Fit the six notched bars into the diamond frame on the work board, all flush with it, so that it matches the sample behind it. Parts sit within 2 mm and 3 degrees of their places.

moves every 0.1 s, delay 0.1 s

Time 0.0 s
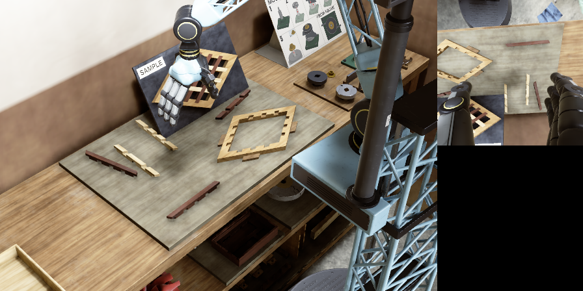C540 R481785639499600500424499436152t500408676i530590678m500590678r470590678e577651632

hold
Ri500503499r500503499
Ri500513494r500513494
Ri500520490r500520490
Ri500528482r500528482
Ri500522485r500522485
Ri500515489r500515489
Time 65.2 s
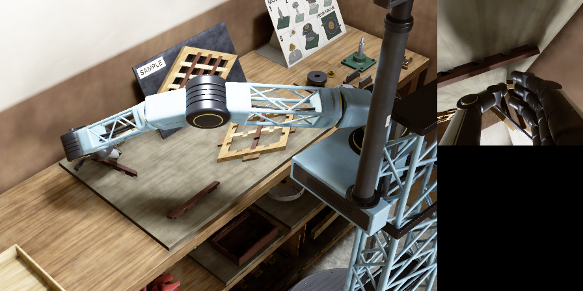C540 R409844660517561577423459549010t500483676i530509676m500517679r470507676e496742582

R509509526505507498500t500514494m500482492
R512504528503506499500t500514494i500497499m500481492r500497499
R514501528501505500500m500480492
R514500528500507500500t500511496i500499500m500481493r500499500
R515500527500508500500t500506498i500503501m500484494r500503501
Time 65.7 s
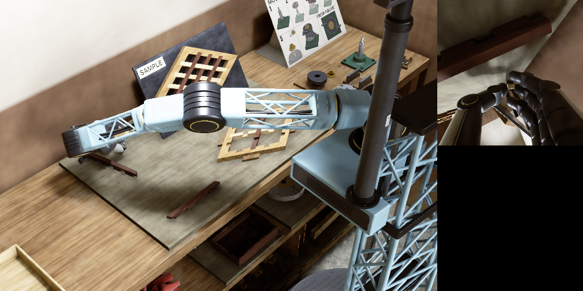C540 R414846674527556578429457556009t500484676i530505675m500517679r470503675e493753590

R516501526500509500500
R518499523500510500500
R520499519500510500500
R521500515500510499500
R523500514500510499500
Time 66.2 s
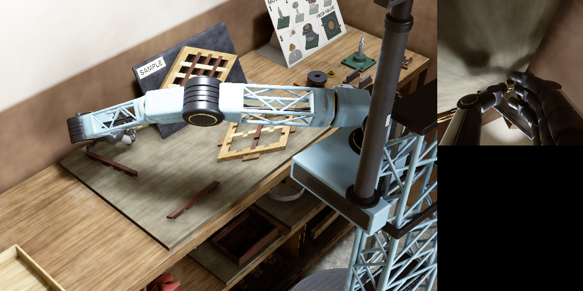C540 R422847684539556573439457566010t500483676i530508676m500517680r470506676e493755600

R523500515500510500500
R521500519500511500500
R519499522500512500500
R521500523500511500500t500509497
R523500521500508500500
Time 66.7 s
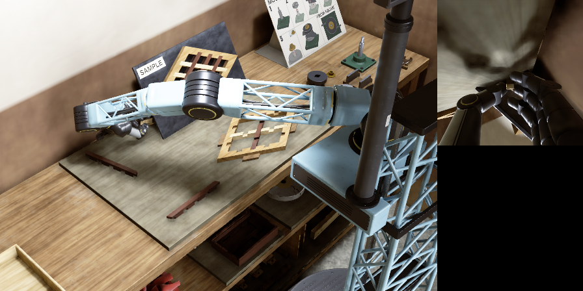C540 R434847694553556563454457577010t500483676i530508676m500516679r470506676e493756608

R515499514500506500500
R504499506500505500500
R491501492
R485501482
R488500484
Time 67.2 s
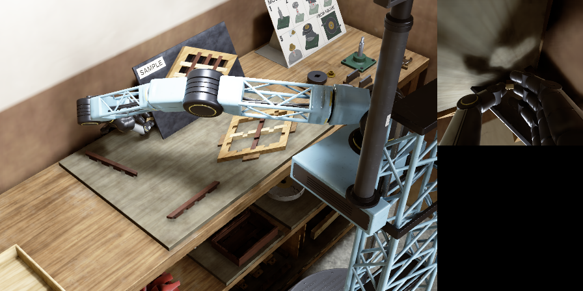C540 R437847697558556559460457581010t500482677i530508676m500516679r470506676e493758614

hold
R501500500t500512495i500498500m500484494r500498500
hold
hold
hold
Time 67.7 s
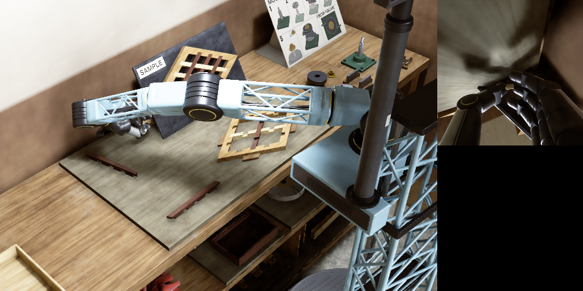C540 R435847694558556559460457581010t500483677i530507676m500516679r470505676e493761614

Rt500514494i500499499m500483493r500499499
R500500499t500516494i500498499m500482493r500498499
Rt500518492i500497498m500480492r500497498
Rt500520491i500497498m500479491r500497498
R500499500500501500500
Ri500498499m500478491
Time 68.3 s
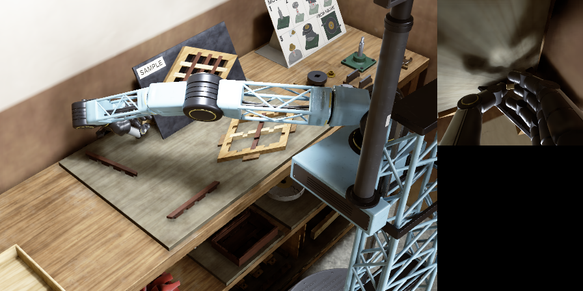C540 R435847694558556559460457581009t500484676i530504674m500517679r470502674e493761614

R499499493500499500500i500499500r500499500
R497499481500495500500
R493498471500492500500
R490499468500493500500
R488499469499494500500
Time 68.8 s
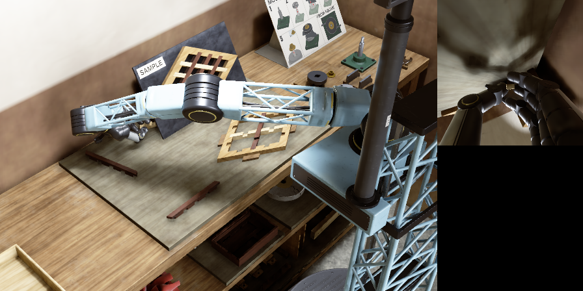C540 R433846686554556563454457577009t500484676i530502674m500517679r470501674e493757607

R487500469499494500500
R487499469500494500500
R487499469500494500500
R490500477500495500500t500512495i500502501m500479491r500502501
R494499487t500506498i500505502m500482493r500505502
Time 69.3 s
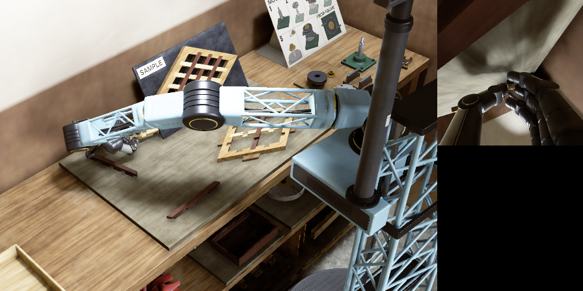C540 R427846672547556568446457572009t500485676i530502674m500518680r470501674e493755595

R501500503500501500500t500505498
R508500518499504500500t500506498r500504502
R513500528499506500500t500508497r500501501
R514499531500506500500t500508497m500484494r500501501
R513500531500506500500
